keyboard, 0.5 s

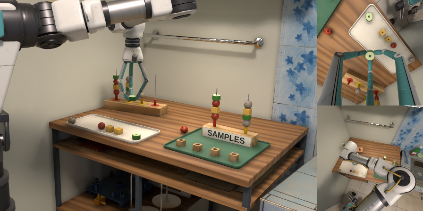R -99 365 1498, 0 100 0, -94 0 35, 26, tips 0 -19 199, 17 10 199, -16 10 199. Base. Camera 501, 1 26 97, 100 -2 0

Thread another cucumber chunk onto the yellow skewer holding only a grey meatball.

> d12 r50 w105 e16 x15
